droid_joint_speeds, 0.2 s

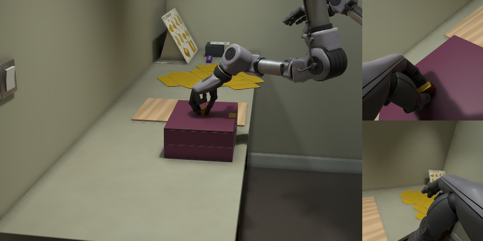R joints -18 10 137 20 -55 21, 431 -227 333, 38 42 -82, 92 -14 36, 96, tips 15 -12 123, 26 105 124, 5 106 125, -16 106 122, -40 102 103. L joints -24 -3 108 -32 -57 53, 325 328 121, 3 1 -100, -72 -69 -3, 8, tips 15 -35 123, 22 -59 124, 5 -58 124, -12 -43 56, -28 -40 50. Torso joints 649. Base. Camera -983 1381 676, 76 -56 -33, -59 -81 0

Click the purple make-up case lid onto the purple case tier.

[0.00, 0.01, 0.00, 0.00, 0.00, 0.01, 0.00, 0.000, 0.000, 0.000, 0.000, 0.000, 0.000, 0.000, 0.000, 0.000, 0.000, 0.000, 0.000, 0.000, 0.000, 0.000, 0.01, 0.00, -0.08, -0.03, 0.06, 0.05, 1.00, 0.000, 0.000, 0.000, 0.000, 0.000, 0.000, 0.000, 0.000, 0.000, 0.000, 0.000, 0.000, 0.000, 0.000, 0.000, -0.002, 0.000, 0.000, 0.00]
